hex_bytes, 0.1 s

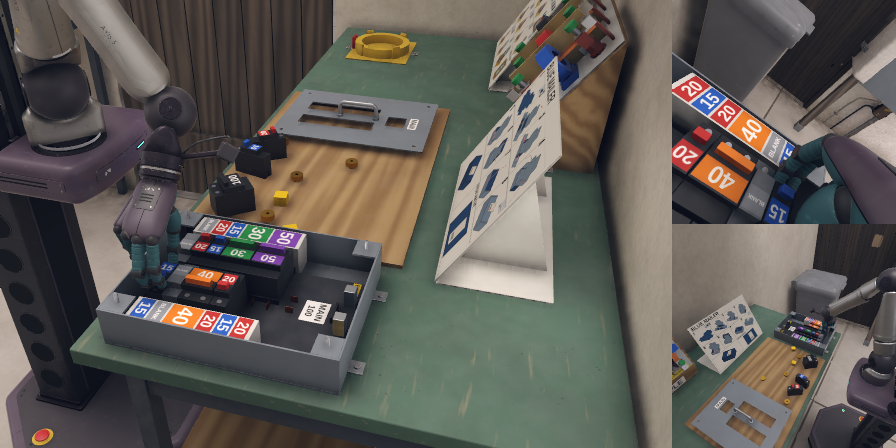R -255 592 739, 2 100 -1, -27 -1 -96, 36, tips 15 20 123, 23 71 125, 7 71 125, -10 43 56, -22 42 51. Base. Camera 672, 0 56 83, 100 -1 0

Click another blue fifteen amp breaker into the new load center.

7FD7FE7E5800800800C72800800800800800800800800800800800800800800800800800800
